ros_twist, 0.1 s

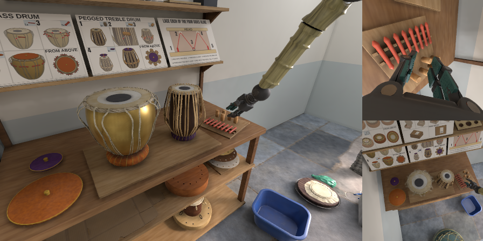R 849 -501 125, 68 -11 -72, 58 -52 63, 38. Base. Camera 347 424 581, 63 -62 -46, -70 -72 1

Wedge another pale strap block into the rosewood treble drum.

twist: {linear: {x: -0.009, y: -0.131, z: -0.016}, angular: {x: 0.53, y: 0.74, z: -0.49}}
gripper: {position: 0.038}
cmd_vel: {linear: {x: 0.000, y: 0.000}, angular: {z: 0.00}}
